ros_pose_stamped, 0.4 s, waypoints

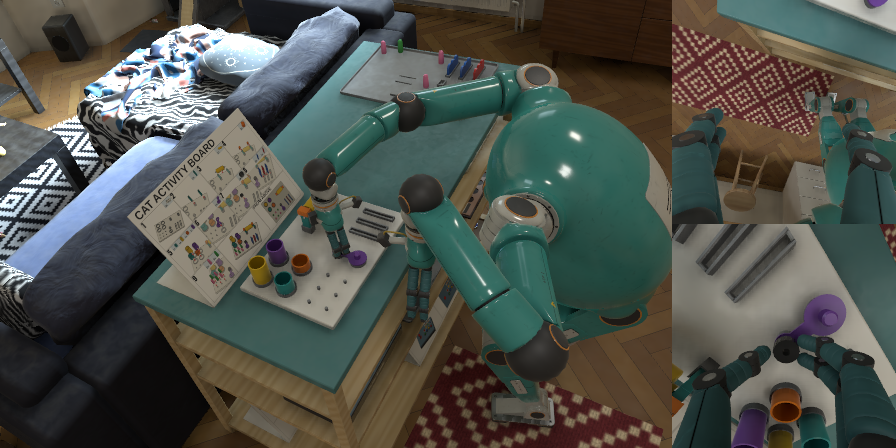R 505 194 854, -1 -1 -100, -64 77 -1, 29, tips 0 -23 145, 12 23 146, -12 22 147. L 241 378 1008, 0 0 -100, 0 -100 0, 126, tips 0 75 145, 12 -74 147, -12 -74 147. Base. Camera 75 1052 1923, 30 -62 -72, -94 -29 -14
right_pose: {position: {x: 0.5053, y: 0.1937, z: 0.8539}, orientation: {x: 0.341, y: -0.940, z: 0.005, w: 0.004}}
right_gripper: {position: 0.0289}
right_thumb: {thumb_x: 0.0000, thumb_y: -0.0235, thumb_z: 0.1454}
right_index: {index_x: 0.0115, index_y: 0.0226, index_z: 0.1462}
right_middle: {middle_x: -0.0115, middle_y: 0.0223, middle_z: 0.1469}
left_pose: {position: {x: 0.2415, y: 0.3779, z: 1.0076}, orientation: {x: 1.000, y: 0.000, z: 0.001, w: 0.000}}
left_gripper: {position: 0.1261}
left_thumb: {thumb_x: 0.0000, thumb_y: 0.0751, thumb_z: 0.1454}
left_index: {index_x: 0.0115, index_y: -0.0740, index_z: 0.1466}
left_middle: {middle_x: -0.0115, middle_y: -0.0740, middle_z: 0.1466}
base: {forward: 0.0000, left: 0.0000, turn_left: 0.000}

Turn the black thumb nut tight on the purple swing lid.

right_pose: {position: {x: 0.5049, y: 0.1939, z: 0.8527}, orientation: {x: 0.350, y: -0.937, z: 0.005, w: 0.007}}
right_gripper: {position: 0.0214}
right_thumb: {thumb_x: 0.0000, thumb_y: -0.0190, thumb_z: 0.1454}
right_index: {index_x: 0.0115, index_y: 0.0191, index_z: 0.1462}
right_middle: {middle_x: -0.0115, middle_y: 0.0168, middle_z: 0.1469}
left_pose: {position: {x: 0.2415, y: 0.3781, z: 1.0074}, orientation: {x: 1.000, y: 0.000, z: 0.001, w: 0.000}}
base: {forward: -0.0001, left: 0.0001, turn_left: 0.000}
